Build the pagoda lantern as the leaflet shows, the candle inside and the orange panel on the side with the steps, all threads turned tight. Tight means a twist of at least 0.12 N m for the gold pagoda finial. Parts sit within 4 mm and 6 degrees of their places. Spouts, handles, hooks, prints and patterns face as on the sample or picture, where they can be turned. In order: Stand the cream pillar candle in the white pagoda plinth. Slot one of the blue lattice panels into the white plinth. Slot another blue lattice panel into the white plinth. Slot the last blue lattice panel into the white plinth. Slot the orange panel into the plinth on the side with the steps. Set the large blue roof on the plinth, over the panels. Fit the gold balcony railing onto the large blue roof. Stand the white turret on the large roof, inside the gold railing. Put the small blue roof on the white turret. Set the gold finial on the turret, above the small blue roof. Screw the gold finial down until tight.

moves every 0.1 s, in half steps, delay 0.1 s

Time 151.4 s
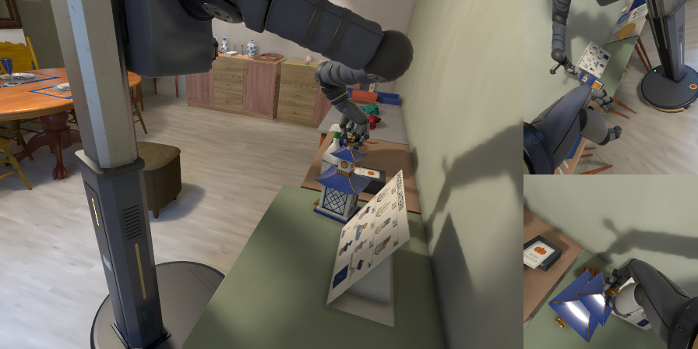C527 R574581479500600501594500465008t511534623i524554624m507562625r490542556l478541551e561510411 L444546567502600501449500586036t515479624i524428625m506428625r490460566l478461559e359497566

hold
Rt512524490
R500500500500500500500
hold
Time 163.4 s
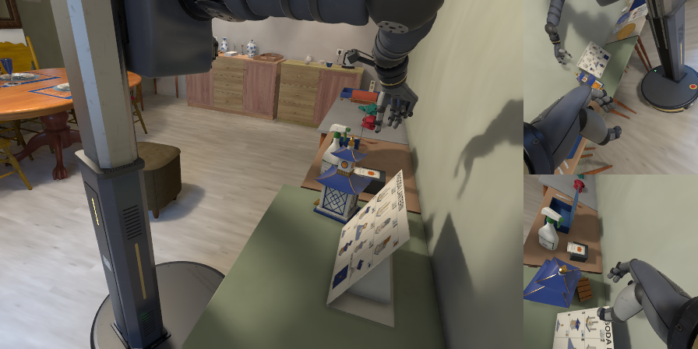C527 R588558452500600500574500567062t515508624i524585625m506585625r490540566l479539560e543486363 L444546567502600501449500586036t515479624i524428625m506428625r490460566l478461559e359497566

hold
hold
R500500500
hold
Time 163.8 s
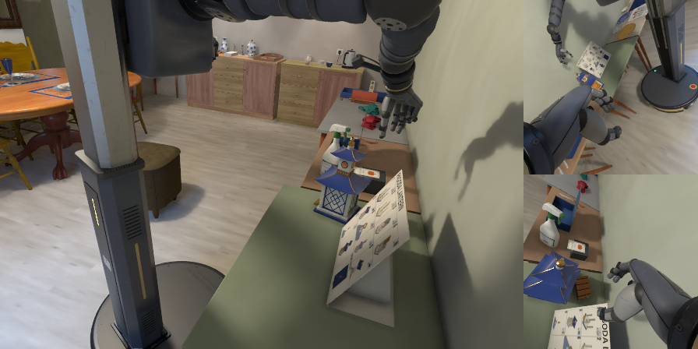C527 R589560449500600500572500569062t515508624i524585625m506585625r490540566l479539560e543485362 L444546567502600501449500586036t515479624i524428625m506428625r490460566l478461559e359497566

hold
hold
hold
hold
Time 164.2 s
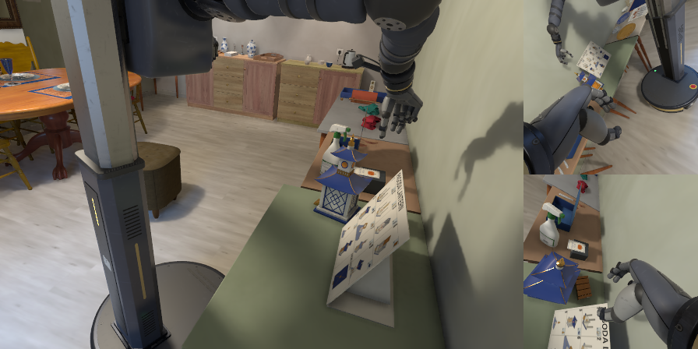C527 R589560449500600500572500569062t515508624i524585625m506585625r490540566l479539560e543485362 L444546567502600501449500586036t515479624i524428625m506428625r490460566l478461559e359497566

hold
hold
hold
hold
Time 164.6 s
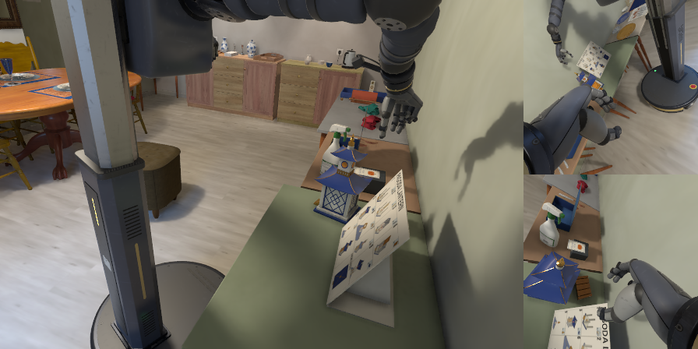C527 R589560449500600500572500569062t515508624i524585625m506585625r490540566l479539560e543485362 L444546567502600501449500586036t515479624i524428625m506428625r490460566l478461559e359497566

done
